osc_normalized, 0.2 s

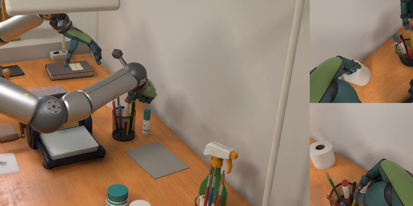R 688 25 923, -21 50 -84, 92 40 1, 0, tips 15 37 125, 16 57 126, 6 44 74, -10 40 66, -21 39 59. L 570 226 989, 0 0 -100, -100 0 0, 96, tips 15 12 123, 21 -106 124, 4 -106 125, -13 -107 122, -28 -104 102. Camera 153 -1439 1665, 35 83 -44, 93 -37 5

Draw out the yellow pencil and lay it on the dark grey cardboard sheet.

[0.000, 0.000, 0.000, 0.000, 0.000, 0.000, 1.00, 0.000, 0.008, -0.010, -0.002, -0.008, -0.009, 0.000, 0.000, -0.012, 0.000, 0.004, -0.015, -0.001, 0.000, -0.010, 0.000, 0.000, 0.000, 0.000, 0.000, 0.000, -1.00, 0.000, 0.000, 0.000, 0.000, 0.000, 0.000, 0.000, 0.000, 0.000, 0.000, 0.000, 0.000, 0.000, 0.000, 0.000]
